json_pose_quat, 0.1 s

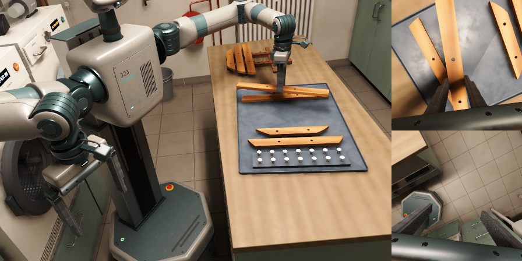R 402 -450 243, 0 0 -100, 0 -100 0, 128. L 481 444 96, 1 -4 -100, 20 -98 4, 39. Base. Camera 901 -672 791, -51 62 -60, 82 56 -12
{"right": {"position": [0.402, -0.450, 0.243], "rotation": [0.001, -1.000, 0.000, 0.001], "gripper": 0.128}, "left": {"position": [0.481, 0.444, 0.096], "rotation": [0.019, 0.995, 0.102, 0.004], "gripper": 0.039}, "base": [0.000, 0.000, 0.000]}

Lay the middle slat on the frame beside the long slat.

{"right": {"position": [0.402, -0.451, 0.243]}, "left": {"position": [0.442, 0.494, 0.096], "rotation": [0.029, 1.000, 0.001, 0.001], "gripper": 0.025}}
